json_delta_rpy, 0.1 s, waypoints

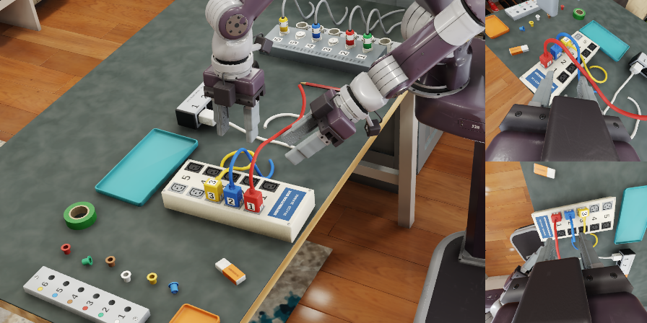R 344 -484 212, 6 -3 -100, -9 -100 3, 47. L 275 -411 133, 38 -73 -57, -89 -46 0, 47. Camera 1371 26 1077, -69 -34 -63, -36 93 -11

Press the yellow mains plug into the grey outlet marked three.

{"right": {"position": {"x": -0.7, "y": 1.8, "z": 0.0}, "rotation": {"roll": 0.2, "pitch": 0.1, "yaw": 0.0}}, "left": {"position": {"x": 0.2, "y": 0.1, "z": -0.5}, "rotation": {"roll": -0.1, "pitch": 0.0, "yaw": 0.0}}}
